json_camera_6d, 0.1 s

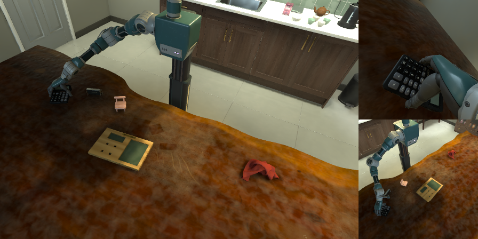R -795 -164 1517, -11 75 66, -98 2 -17, 96, tips 14 -15 121, 21 110 122, 4 109 123, -12 110 120, -29 103 103. Base. Camera 1840, 7 -70 -71
{"arm": {"position": [-0.795, -0.164, 1.517], "rotation": [0.140, 0.665, -0.733, -0.985, 0.015, -0.175], "gripper": 0.096, "thumb": [0.014, -0.015, 0.121], "index": [0.021, 0.110, 0.122], "middle": [0.004, 0.109, 0.123], "ring": [-0.012, 0.110, 0.120], "little": [-0.029, 0.103, 0.103]}, "base": [0.000, 0.000, 0.000]}

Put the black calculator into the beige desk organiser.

{"arm": {"position": [-0.768, -0.153, 1.501], "rotation": [0.309, 0.642, -0.701, -0.947, 0.139, -0.290], "gripper": 0.094, "thumb": [0.013, -0.005, 0.123], "index": [0.021, 0.099, 0.125], "middle": [0.005, 0.104, 0.125], "ring": [-0.012, 0.107, 0.121], "little": [-0.029, 0.102, 0.103]}, "base": [0.000, 0.000, 0.000]}
